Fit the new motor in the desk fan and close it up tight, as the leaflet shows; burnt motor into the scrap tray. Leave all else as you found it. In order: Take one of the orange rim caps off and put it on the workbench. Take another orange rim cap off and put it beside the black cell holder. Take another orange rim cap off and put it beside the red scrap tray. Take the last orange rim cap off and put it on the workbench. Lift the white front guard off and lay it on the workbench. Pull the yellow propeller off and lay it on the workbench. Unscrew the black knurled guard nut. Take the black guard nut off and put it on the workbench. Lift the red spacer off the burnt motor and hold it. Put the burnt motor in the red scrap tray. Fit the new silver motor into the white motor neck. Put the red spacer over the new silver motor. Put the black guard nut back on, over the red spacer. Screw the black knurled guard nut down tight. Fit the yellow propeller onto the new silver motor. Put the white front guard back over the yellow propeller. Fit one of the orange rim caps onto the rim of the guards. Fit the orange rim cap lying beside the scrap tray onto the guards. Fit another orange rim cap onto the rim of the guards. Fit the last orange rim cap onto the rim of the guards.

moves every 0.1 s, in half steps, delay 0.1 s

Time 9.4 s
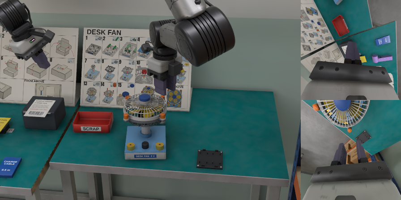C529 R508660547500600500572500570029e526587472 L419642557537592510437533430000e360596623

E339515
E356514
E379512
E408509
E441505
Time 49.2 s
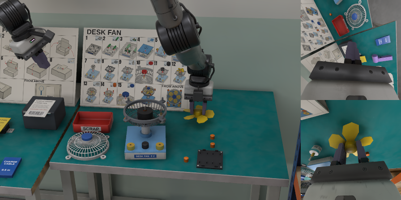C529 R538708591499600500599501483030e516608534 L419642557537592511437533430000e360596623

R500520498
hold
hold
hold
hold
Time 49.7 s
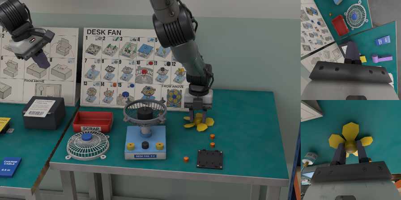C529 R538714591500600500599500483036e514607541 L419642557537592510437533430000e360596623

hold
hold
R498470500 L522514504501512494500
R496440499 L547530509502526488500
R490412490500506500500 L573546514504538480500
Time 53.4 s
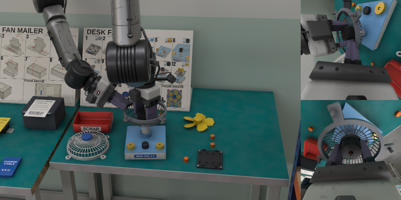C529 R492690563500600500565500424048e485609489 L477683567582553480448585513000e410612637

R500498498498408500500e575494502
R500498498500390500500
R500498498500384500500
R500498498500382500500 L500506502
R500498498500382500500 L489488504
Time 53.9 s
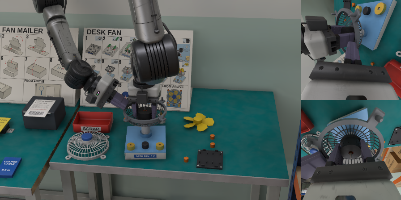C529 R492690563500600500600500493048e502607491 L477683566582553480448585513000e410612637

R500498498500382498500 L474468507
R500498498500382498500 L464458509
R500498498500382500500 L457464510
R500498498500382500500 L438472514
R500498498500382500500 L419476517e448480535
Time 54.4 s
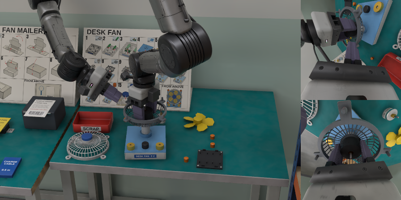C529 R492690563500600500556500583048e519604497 L471676568582554480447584513000e403610642

R500498498500382500500 L419480519
R500498498500382500500e557478552 L440484515
R500498498500382500500 L466490506
R500498498500384500500 L489496502
R500498498500384500500
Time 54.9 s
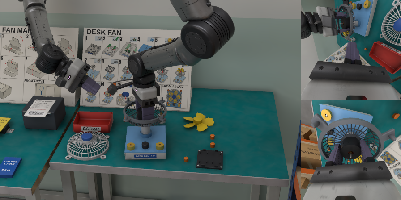C529 R492690563500600500457500590048e534598509 L454671572581554480447584513000e393606649

R500498498500386500500
R500498498500400500500
R500498498500422500513
R500498498500456500500
hold
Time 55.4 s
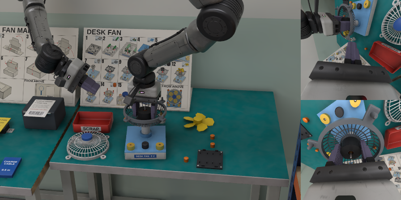C529 R492690563500600500402500522048e543593523 L454671573582554480447584513000e392606649

R500498498500498500500
hold
R499500504
hold
hold
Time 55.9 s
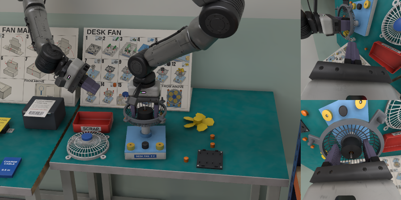C529 R492690563500600500401500514061e543592524 L454671572582554480447584513000e392606649

R500500502500530500500
R500500500500564500500
R498500498500594500500
R498500500500612500500
R500500500500622500500
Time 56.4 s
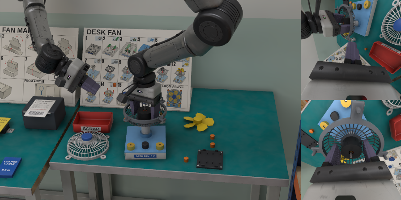C529 R492690563500600500419500559061e540595518 L454671572582554480447584513000e392606649

R500502500500622498500
R500500500500622498500
R500500500500622498500
R500500500502624500500
R500500500502622500500
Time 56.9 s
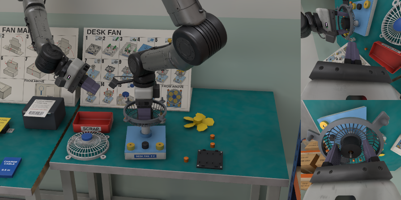C529 R492690563500600499515501599061e527601503 L454671572582554480447584513000e392606649

R500500500500622500500e442516464
R500500500500624498500
R500500502500622498500
R498500500500622500500
R500500500500624500500
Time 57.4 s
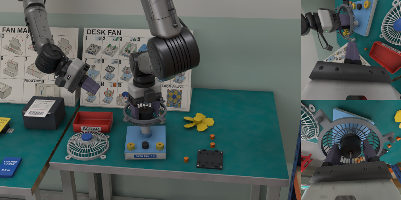C529 R492690563500600500595500532061e511605493 L454671572582554480447584513000e393606649

R500500500500624498500
R500500502500622498500e419510488
R498500502500622498500
R500500500500624500500
R498500500500622500500
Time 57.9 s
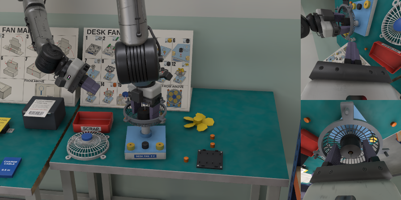C529 R492690563500600500572500430061e490608489 L454671572582554480447584513000e392606649

R500500502500622498500
R500500502500622498500e404498524
R500500500500622498500
R502500500500618498500
R500500502500602500500
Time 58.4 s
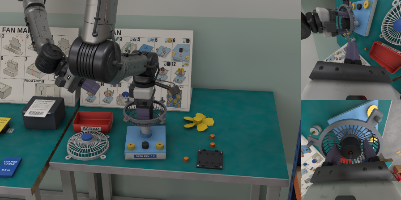C529 R492690562500600500472500404061e465608494 L454671572582554480447584513000e393606649

R498500502500578500460e442492538
R500500500500544498460
R500500500500516498460
hold
R502500502500500500460
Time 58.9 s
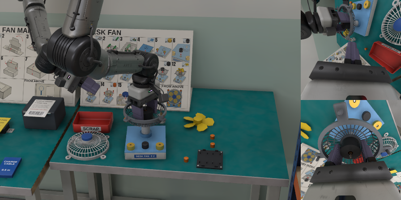C529 R492690563500600500431500428050e452607502 L454671572582554480447584513000e393606649

R500500500500500500490
R500500500500494500490
R500498500500468500490
R500498500500438500500
R500498502500408500500e573510457
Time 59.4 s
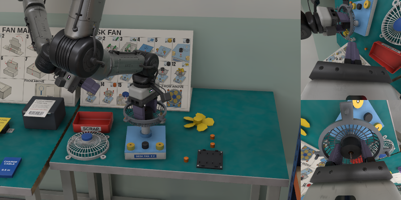C529 R492690563500600500442500419049e454607500 L454671572582554480447584513000e393606649

R500498502500390500500
R500498500500380500500
R500498500500376500500
R500498500500376500500e606500478
R500498500498376500500
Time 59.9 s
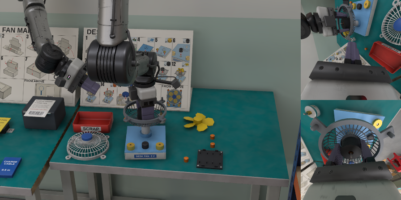C529 R492690563500600500537500407049e475609491 L454671572582554480447584513000e392606649

R500498498498376500500
R500498498498378500500
R500498498498378500500
R500498498498376500500
R500498498498376500500
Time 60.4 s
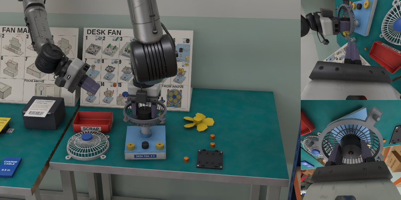C529 R492690563500600500600500490049e499607490 L454671572582554480447584513000e392606649

R501498496498376500500e581484526
R501498496498376500500
R503498496498376498500
R503498496500376498500
R502500498500376500500
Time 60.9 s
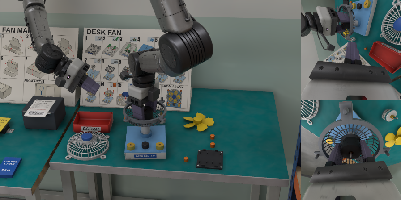C529 R492690563500600500554500584049e519604496 L454671572582554480447584513000e392606649

R502500498500376500500
R502500498500376498500
R502500498500378498500
R502500498500378500500e555474564
R502500498500378500500
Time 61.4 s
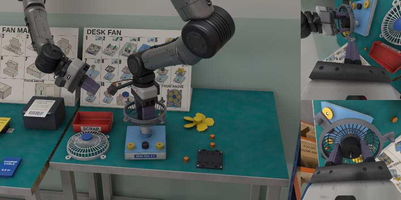C529 R492690563500600500451500587049e533599508 L454671572582554480447584513000e392606649

R502500500500380500500
R502500500500398500500
R502500500500420500512
R502500500500454500500
hold
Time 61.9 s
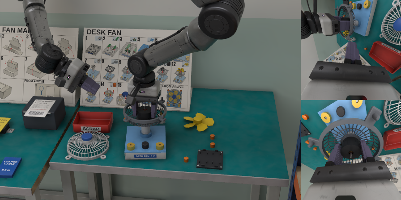C529 R492689563500600500401500517049e543593523 L454671572582554480447584513000e393606649

hold
hold
hold
hold
hold
hold
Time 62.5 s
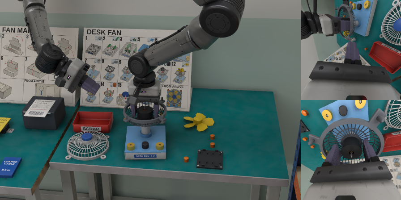C529 R492689563500600500401500514061e544592525 L454671572582554480447584513000e393606649

hold
hold
R498498500
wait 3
R500500500500530500500
R500500502500562500500
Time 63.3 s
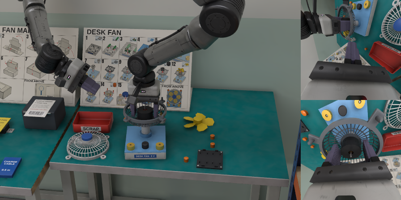C529 R492689563500600500401500516061e544592525 L454671572582554480447584513000e393606649

R498502498500594500500
R500500500500612500500
R500500498500622500500
R500500500500622498500
R500500500500622498500
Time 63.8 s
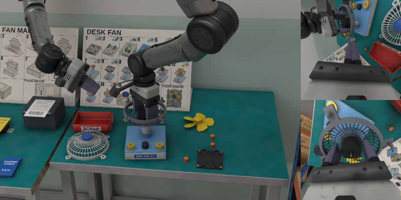C529 R492689563500600500452500588061e536597511 L454671572582554480447584513000e393606649

R500500500500624498500
R500500500500624500500
R500502502500622500500
R500500502500624498500
R500500500500624498500
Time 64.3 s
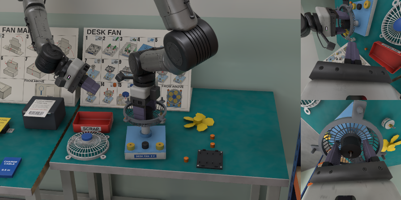C529 R492689563500600499556501583061e522603498 L454671572582554480447584513000e393606649

R498500500502622498500
R500500500502622498500e432514475
R500500500500624500500
R500500502500622500500
R498500502500622500500
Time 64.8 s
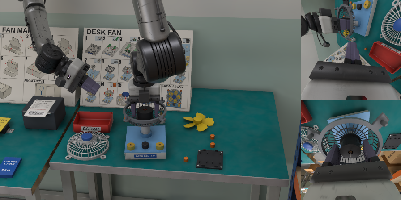C529 R492689563500600500599500488061e504607491 L454671572582554480447584513000e392606649

R498500500500624498500
R500500500500624498500
R500500500500622498500e407504508
R500500502500622500500
R500500502500622500500
